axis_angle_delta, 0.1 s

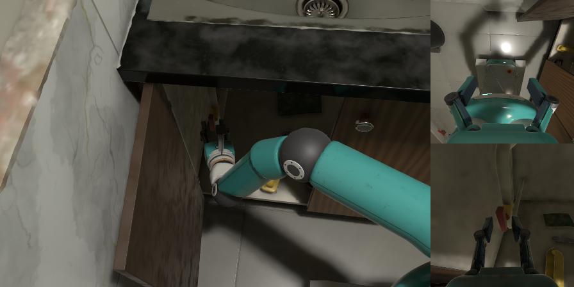R 584 -567 418, 32 -88 -34, -95 -30 -12, 38. L 437 -5 699, 0 0 -100, 0 -100 0, 96. Camera 403 -50 1401, 15 -42 -89, -98 -15 -10

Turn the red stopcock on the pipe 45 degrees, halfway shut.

right position: 0.0 0.0 0.1; gripper: 0.0
left position: 0.0 0.0 0.0
